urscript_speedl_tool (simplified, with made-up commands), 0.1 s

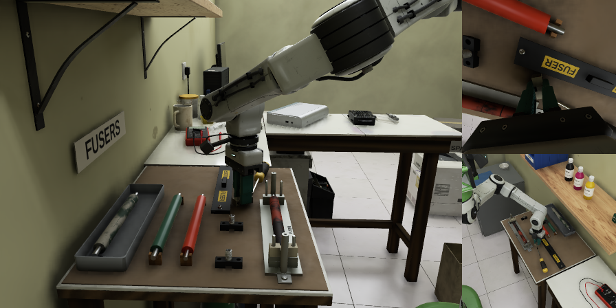R 29 379 848, 0 100 0, -47 0 88, 17. Base. Camera 398, 0 31 95, 100 0 0

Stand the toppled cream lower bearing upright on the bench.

speedl(in_tool([0.006, -0.013, -0.057, 0.00, 0.00, 0.09]), a=5)
rq_move(255)
set_base([0.000, 0.000, 0.00])
